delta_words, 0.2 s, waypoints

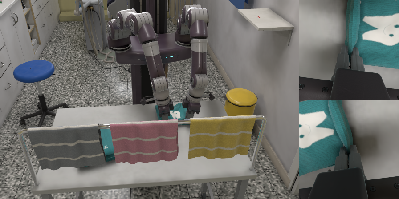R 67 866 1068, 14 99 5, 8 4 -100, 7. L 177 867 1084, -14 99 3, -8 -4 100, 8. Base. Camera 1696, -1 57 82, 100 1 0

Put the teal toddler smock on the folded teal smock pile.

R up 20 away 7 tipnear 2 close 2 L left 1 up 20 away 6 tipnear 2 close 3 B500500500
